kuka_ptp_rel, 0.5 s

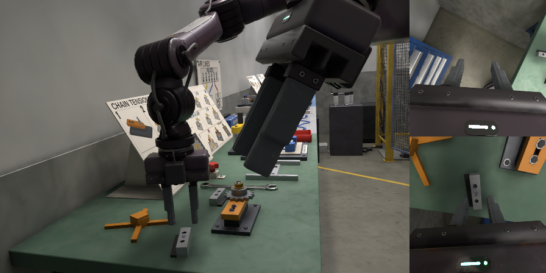R joints 74 -1 -104 60 -71 -7 68, 488 37 61, -1 0 -100, -99 11 1, 33. L joints -4 127 -23 137 -23 -13 -48, 412 352 252, 50 0 -87, 0 -100 0, 48. Torso joints 879. Base. Camera 468 627 319, -5 -98 -18, -99 7 -8

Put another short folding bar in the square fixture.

R: PTP_REL {A1 -1.44, A2 -0.78, A3 -1.02, A4 -2.31, A5 1.64, A6 -0.41, A7 -1.31}
